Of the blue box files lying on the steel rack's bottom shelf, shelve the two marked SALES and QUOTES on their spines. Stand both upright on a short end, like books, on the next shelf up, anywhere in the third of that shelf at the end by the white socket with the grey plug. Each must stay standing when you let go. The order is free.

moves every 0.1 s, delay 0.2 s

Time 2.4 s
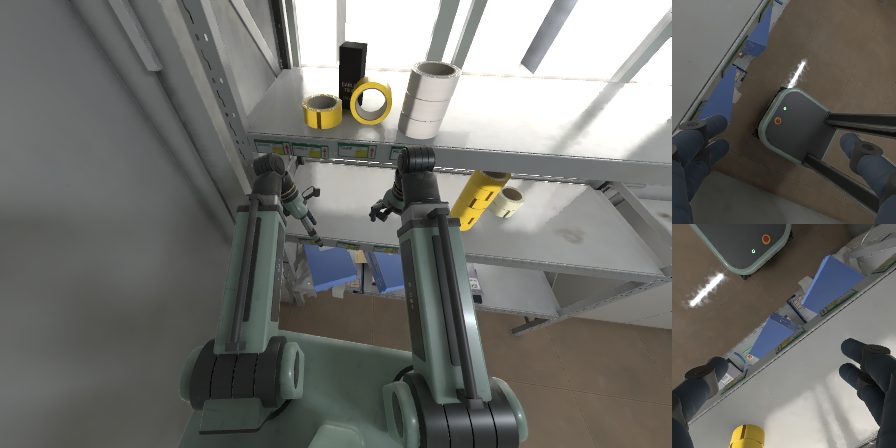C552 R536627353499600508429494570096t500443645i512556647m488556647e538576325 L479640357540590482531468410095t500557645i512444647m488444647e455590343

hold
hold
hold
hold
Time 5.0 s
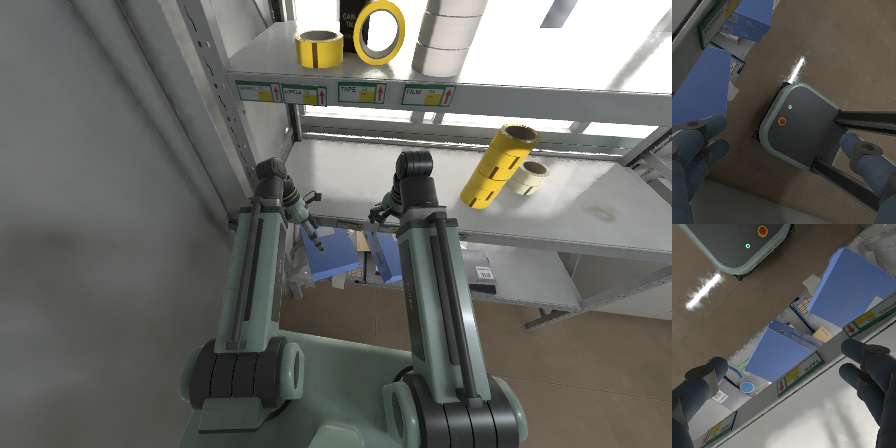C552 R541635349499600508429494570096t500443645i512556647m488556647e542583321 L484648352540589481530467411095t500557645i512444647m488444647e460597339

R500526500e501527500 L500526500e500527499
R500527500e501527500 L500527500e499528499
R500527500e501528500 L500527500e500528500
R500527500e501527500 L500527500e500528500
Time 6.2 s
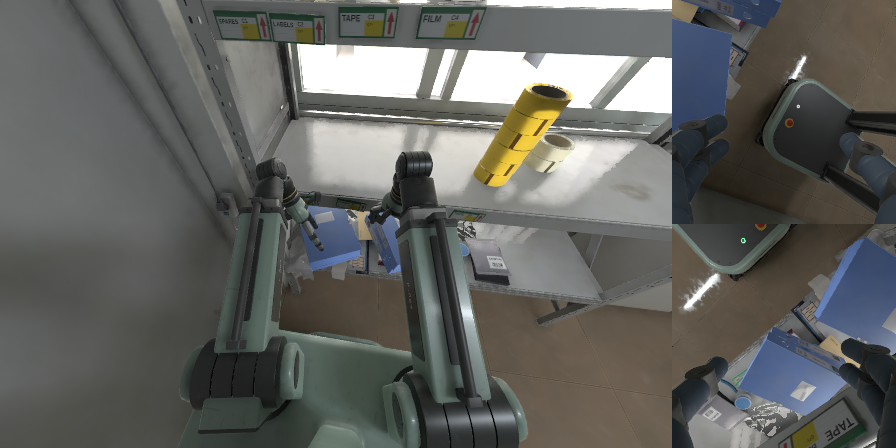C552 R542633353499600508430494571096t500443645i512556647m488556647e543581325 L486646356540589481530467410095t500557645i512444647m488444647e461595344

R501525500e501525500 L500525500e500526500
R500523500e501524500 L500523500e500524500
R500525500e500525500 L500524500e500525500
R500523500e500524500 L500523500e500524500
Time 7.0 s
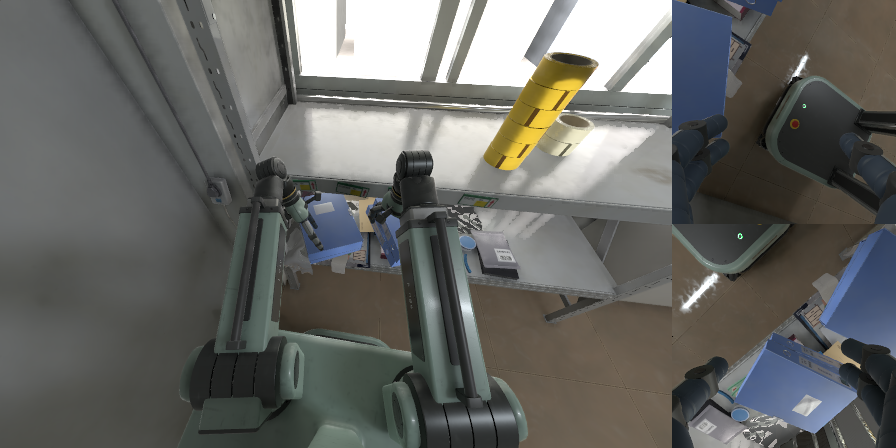C552 R538634354499600508429494570096t500443645i512556647m488556647e540581326 L482646356540589481530467411095t500557645i512444647m488444647e457595344

R500524500e501524500 L500524501e500524500
R500522500e501522500 L500522500e500523500
R500521500e501522500 L500521500e500521500
R500519500e501520501 L500519500e500521499
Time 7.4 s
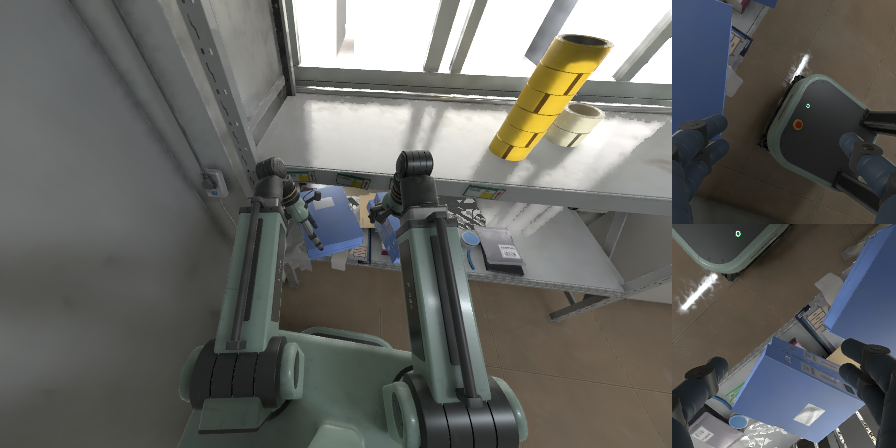C552 R538635351499600508429494570096t500443645i512556647m488556647e540582323 L482647354541589481531467411095t500557645i512444647m488444647e458597340

R500517500e501519501 L501517500e500519500
R500514500e501516501 L501514500e500516500
R500510500e501511501 L500510500e501512499
R500506500 L500506500
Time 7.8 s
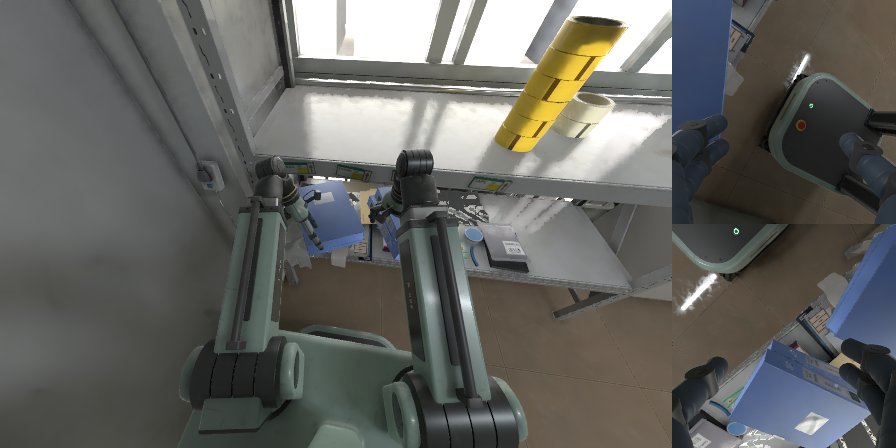C552 R539635351499600508430494571096t500443645i512556647m488556647e541583323 L483648354540589481530467410095t500557645i512444647m488444647e459597341

hold
hold
hold
R500505500e501506501 L500505500e500506500
R500512500e501513501 L500512500e500513500
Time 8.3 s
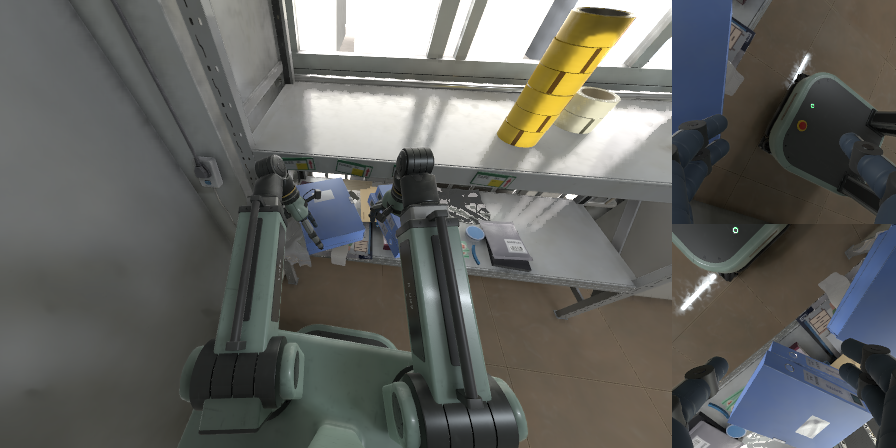C552 R541634352499600508429494570096t500443645i512556647m488556647e543583324 L485647355541589481530467411095t500557645i512444647m488444647e461598342

R500520500e501520500 L500520500e500521500
R500522500e501523500 L500522500e500523500
R500520501e501521501 L500519500e500521500
L500511500
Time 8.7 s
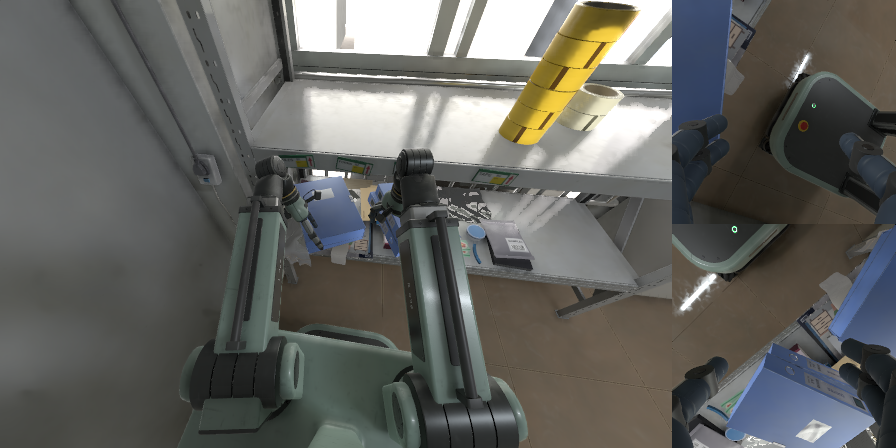C552 R540636351499600508428494569096t500443645i512556647m488556647e543585323 L484649352541589482532467411095t500557645i512444647m488444647e460599339

hold
hold
hold
R501501499
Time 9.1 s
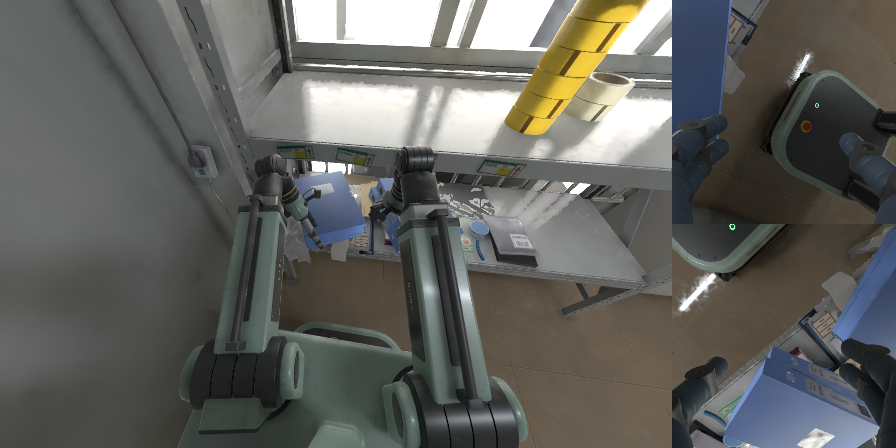C552 R540631351499600508429494570096t500443645i512556647m488556647e542580323 L484644353541589481531467411095t500557645i512444647m488444647e460594340

hold
R500500500500500501500 L500500501
R497501504501502502500 L499500503502502498500
R493503509502505504500 L496500506504504496500
R487506516503508506500 L494501510507507493500
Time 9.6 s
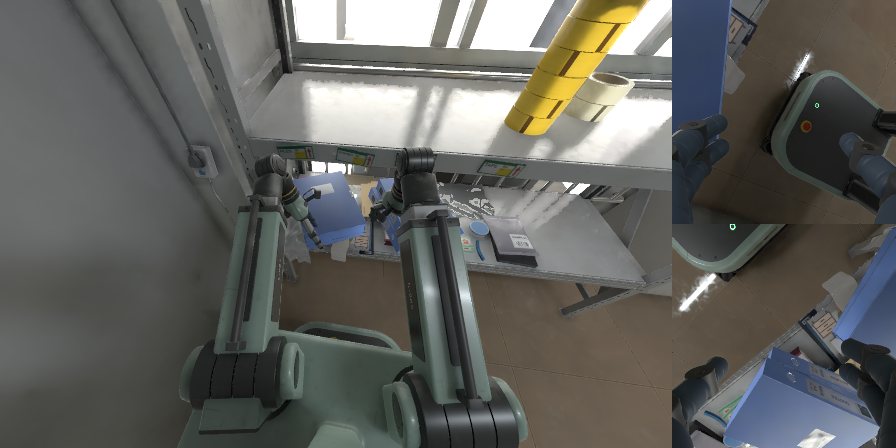C552 R540631351499600508429494570096t500443645i512556647m488556647e542580323 L484644353541589481531467411095t500557645i512444647m488444647e460595340

R482508522505511509500 L492502514509509491500
R479509526506513511500 L492504515511511489500
R478510527507514512500 L491505514513511489500
R477510527507515513500 L492507512514512488500
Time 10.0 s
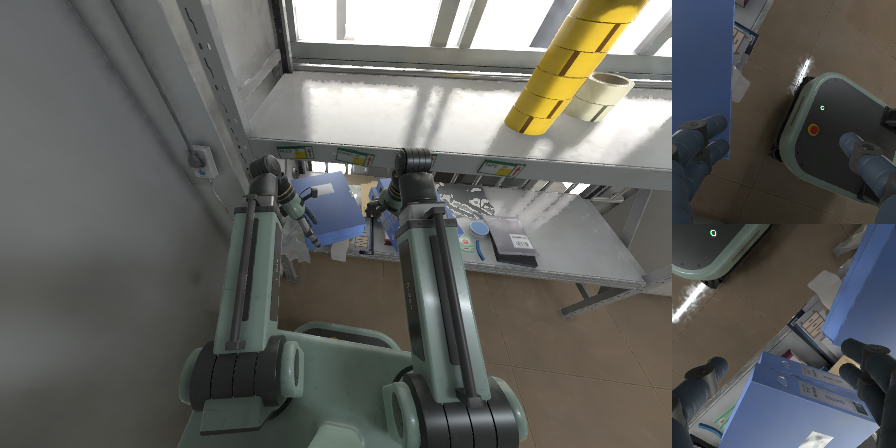C552 R536633356493599512435487575096t500443645i512556647m488556647e542582326 L482644356546588484522472407095t500557645i512444647m488444647e456596342

R477510526507515513500 L494508511515512488500
R477510526507515513500 L495509510515512488500
R478510525507515512500 L497509508515511489500
R478510525508514513500 L498510507515511489500
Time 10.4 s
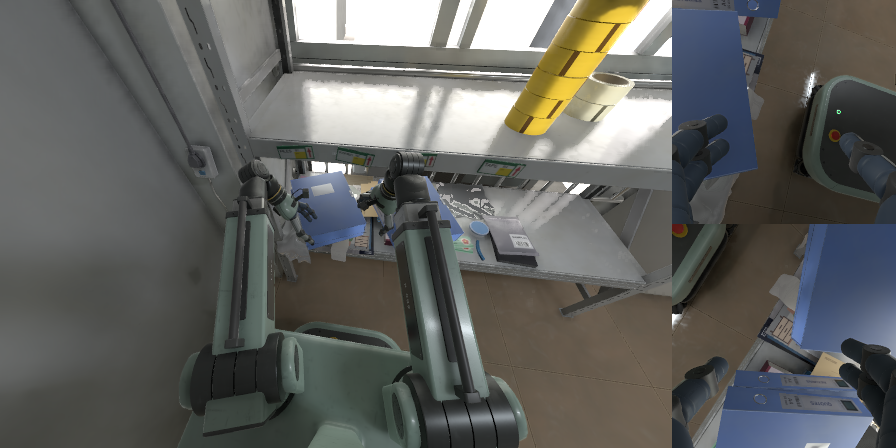C552 R528637366482596522453472584096t500443645i512556647m488556647e541586329 L480647361556582491505486401095t500557645i512444647m488444647e449600342

R479510524508515513500 L498511506515511489500
R479509524508515513500 L499512506516511489500
R479509524507515513500 L499512505516511489500
R479508525507514513500 L500512504516511489500
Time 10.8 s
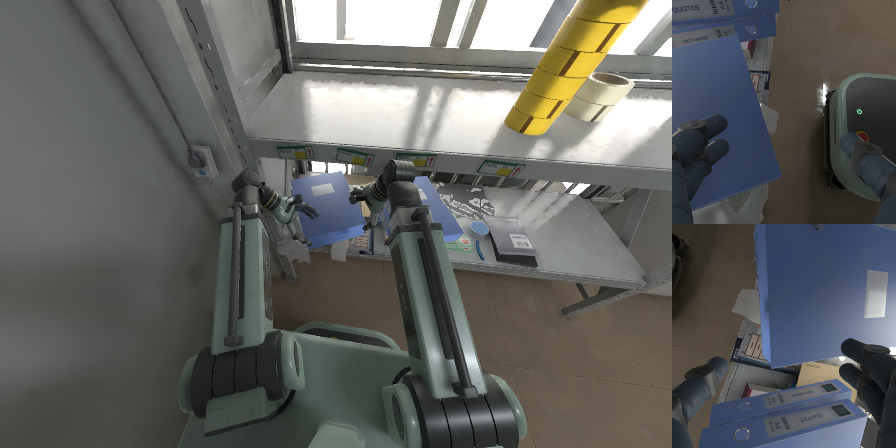C552 R520640374473591532471461587096t500443645i512556647m488556647e539592330 L479650364565576496492502400095t500557645i512444647m488444647e444606342

R480508525507514513500 L500512502516511489500
R480507525506515513500 L501512501517510490500
R481507525506515513500 L502512500517510490500
R480507527506515513500 L502511499517509490500
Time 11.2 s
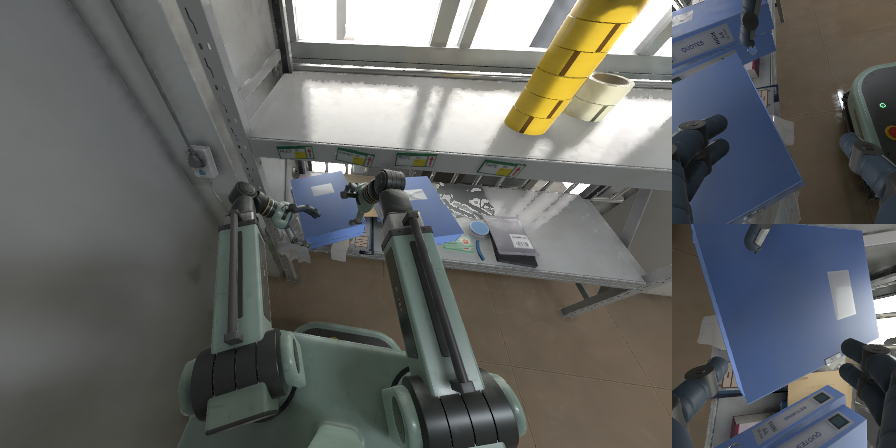C552 R512644384466582546497450586096t500443645i512556647m488556647e536598331 L479654366576565501479526406095t500557645i512444647m488444647e439614341

R481507528506515513500 L502511498517509490500
R481506529505515513500 L502511497518509490500
R481505530505515514500 L502512496518509490500
R481505532504515514500 L503511494518508490500
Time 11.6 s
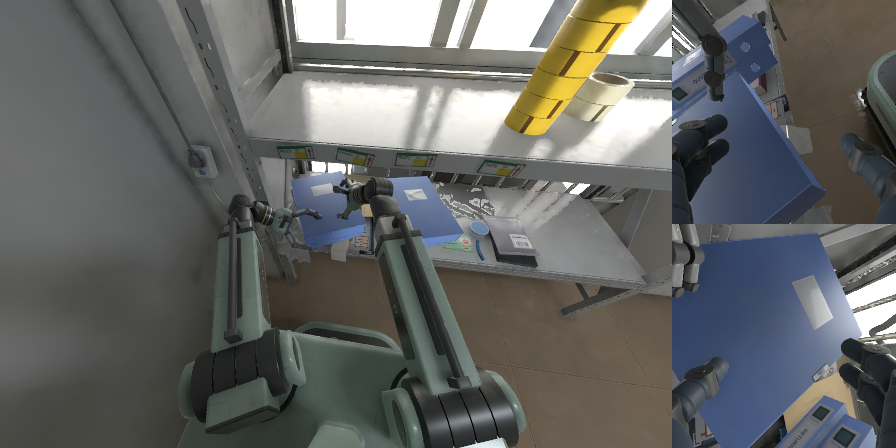C552 R505646394464573558521445581096t500443645i512556647m488556647e531604334 L480659365584555504473548416095t500557645i512444647m488444647e436622339

R481505533503514514500 L504511493518508490500
R482504536503514514500 L504511493518507490500
R482503538502515514500 L504511493518507490500
R482503540501515514500 L504510493519506490500
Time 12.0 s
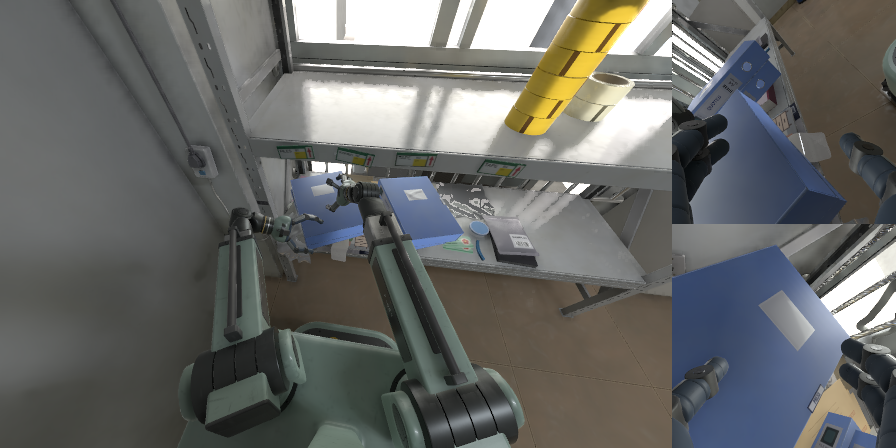C552 R498648405464564568544447573096t500443645i512556647m488556647e526610339 L481662364590543506472568432095t500557645i512444647m488444647e434631337

R483503542500515514500 L505510493519506490500
R483503543500514514500 L506510493519506490500
R483503544500514515500 L506510494518506490500
R484505544500514515500 L506509496518506489500
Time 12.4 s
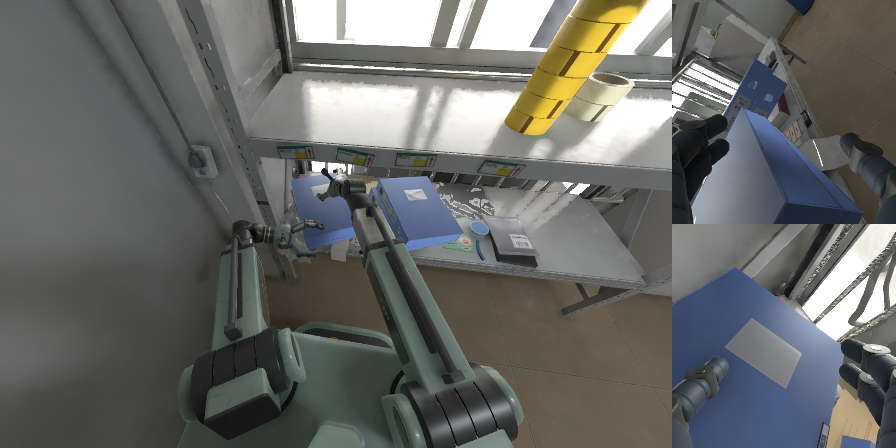C552 R491649419466557575565456562096t500443645i512556647m488556647e519614349 L482666361595530508477585452095t500557645i512444647m488444647e433640335

R484507544499514515500 L506509498518505489500
R485508543499514515500 L507508500518505489500
R486508542499513514500 L507507501517504490500
R489508537499511513500 L506506502515504491500
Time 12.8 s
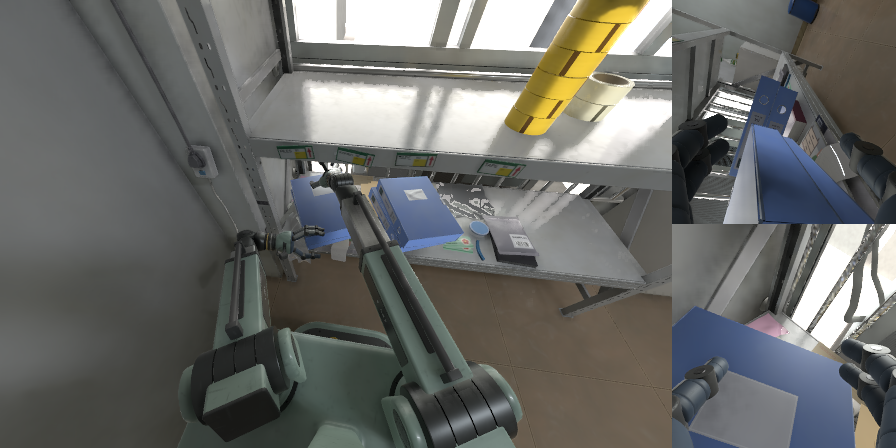C552 R485651435470552580581470550096t500443645i512556647m488556647e511618362 L485669360599515506487596474095t500557645i512444647m488444647e433649335

R491508531499509511500 L505504503512503493500
R493507523499507508500 L504502503509502494500
R495505516500505506500 L503501502507502496500
R497502509500503504500 L502500501504501497500
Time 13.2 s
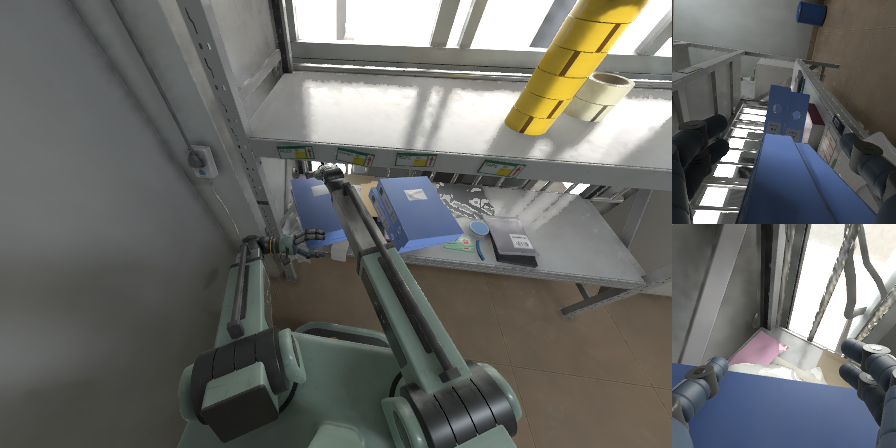C552 R481654449473549583591485538096t500443645i512556647m488556647e505622374 L487672360600503503497600493095t500557645i512444647m488444647e434658338

L501500501
R500499501
hold
hold
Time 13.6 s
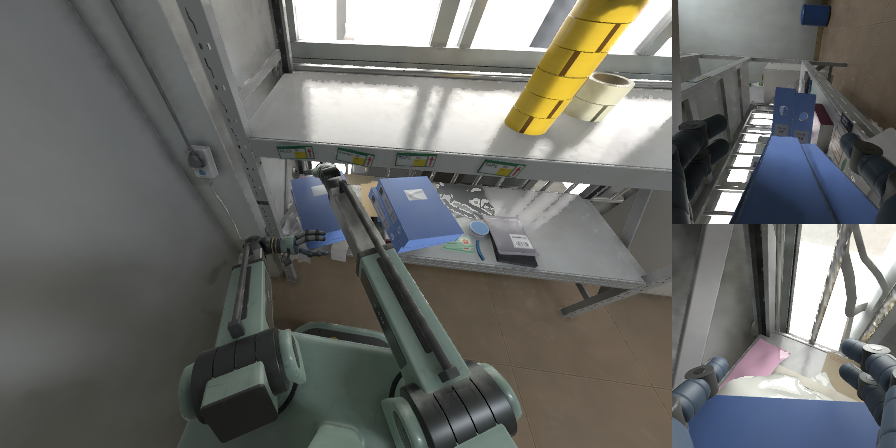C552 R479656453475548584594490534096t500443645i512556647m488556647e503624378 L488672361600499501501600499095t500557645i512444647m488444647e434660339

hold
hold
L501498500
hold
R501498500
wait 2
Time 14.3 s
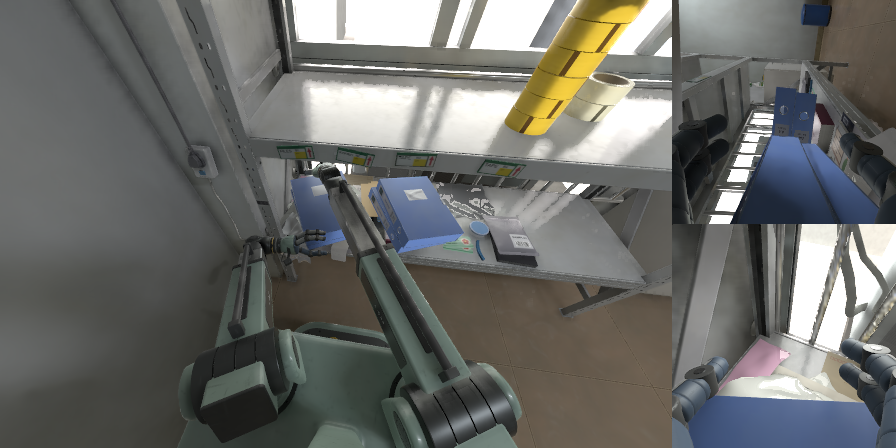C552 R479656453475548584594490534096t500443645i512556647m488556647e503624378 L488672361600499501501600499095t500557645i512444647m488444647e434660339

R500499500
hold
R498502506 L501500498501500501500
R496505512 L502502497501499502500
R494509517 L502502497
R493512518501500501500
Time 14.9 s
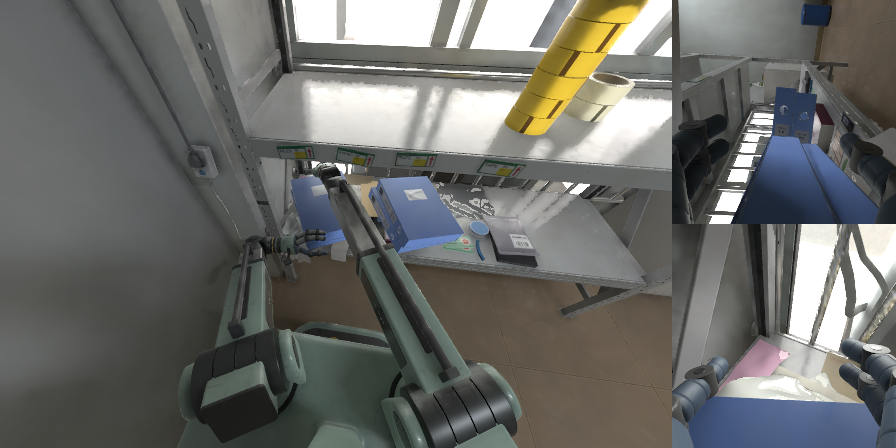C552 R479656453475548584594490534096t500443645i512556647m488556647e503624378 L488672361600499501501600500095t500557645i512444647m488444647e434660339

R494515515501499501500
R496517510501499501500
R500515502
R502512495
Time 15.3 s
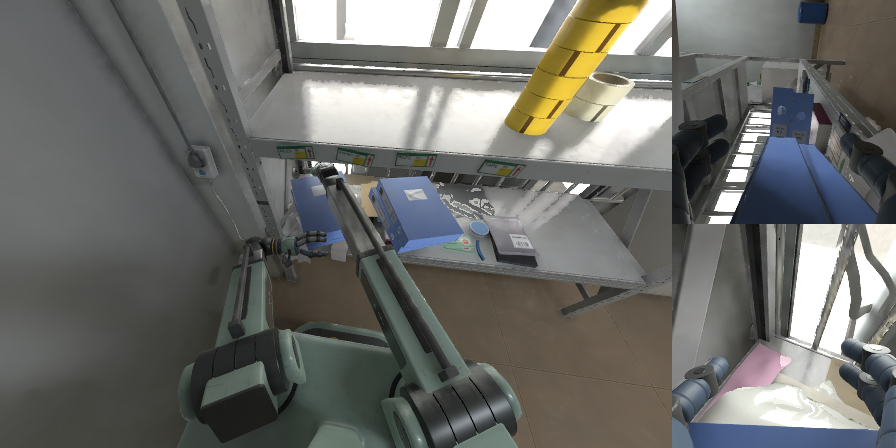C552 R477660459474547584594490534096t500443645i512556647m488556647e501628384 L488672360600500502500600500095t500557645i512444647m488444647e435660338

R504508489
R504504485
R506501479
R508500473
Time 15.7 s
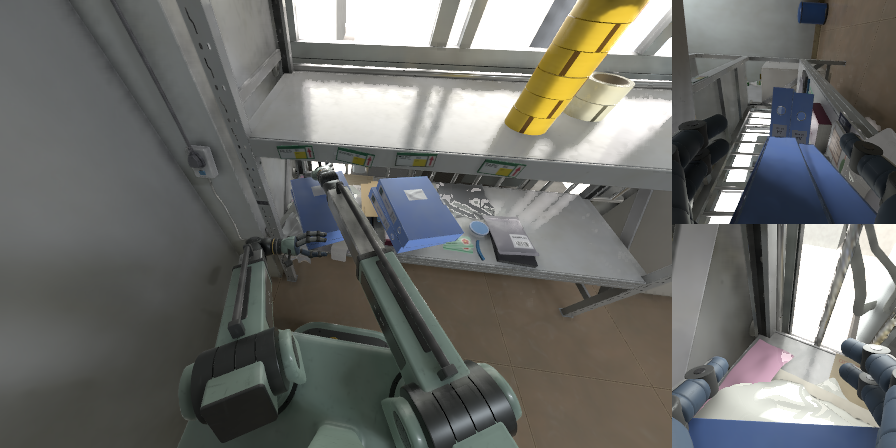C552 R477665459473546585593491534096t500443645i512556647m488556647e501633384 L488672360600500502500600500095t500557645i512444647m488444647e435660338

R510500467
R511500465
R510500467
R509500471
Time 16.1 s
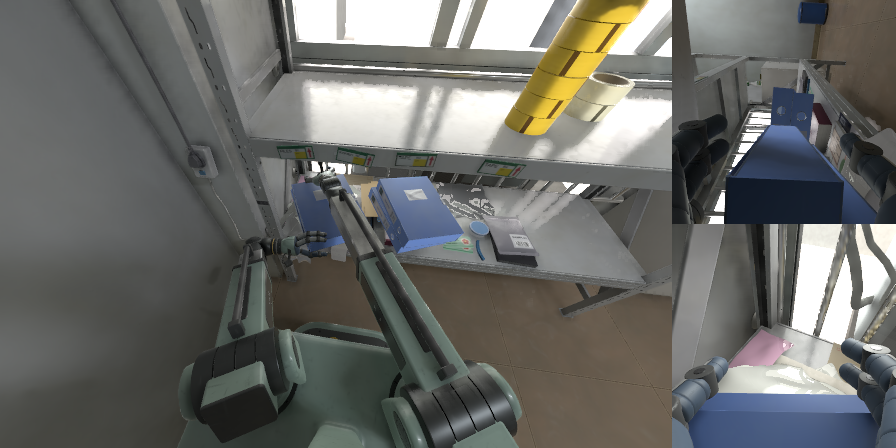C552 R480665450473546585593491534096t500443645i512556647m488556647e504633375 L488672360600500502500600500095t500557645i512444647m488444647e435660338

R507500477
R505499484
R503493491
R502486496
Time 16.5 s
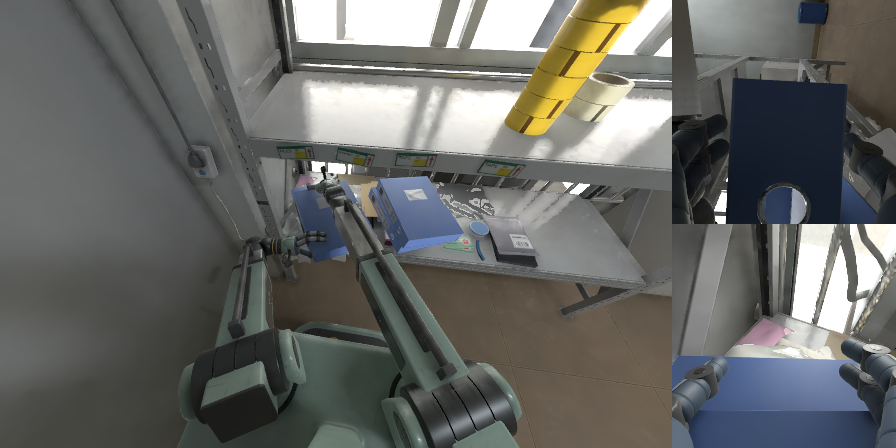C552 R483665439473546585593491534096t500443645i512556647m488556647e507633365 L488672360600500502500600500095t500557645i512444647m488444647e435660338

R501481499
R500481501
R500486501
hold
